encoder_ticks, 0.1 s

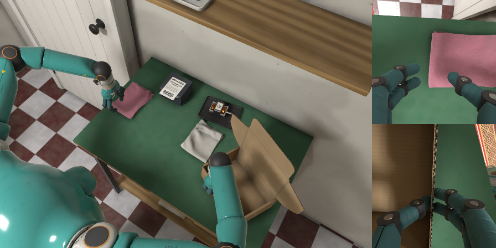R joints 85 87 -80 108 95 -75 -120, 441 -359 909, 1 0 -100, -94 35 -1, 0, tips 0 -10 145, 12 6 147, -12 4 145. L joints 107 61 -102 95 -81 65 56, 524 206 903, 8 0 -100, 100 3 8, 40, tips 0 29 146, 12 -28 147, -12 -28 147. Torso joints 464. Base. Camera 71 -486 2007, 42 29 -86, 58 -82 0
3012,3038,1142,3276,3127,1199,681,0,0,-10,145,12,6,147,-12,4,145,3266,2738,886,3131,1125,2783,2681,40,0,29,146,12,-28,147,-12,-28,147,464,0,0,2048

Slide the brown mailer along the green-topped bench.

3020,3054,1124,3271,3135,1209,524,0,0,4,138,12,-9,139,-12,-5,140,3265,2737,886,3131,1124,2783,2681,40,0,29,146,12,-28,146,-12,-28,147,464,0,0,2048
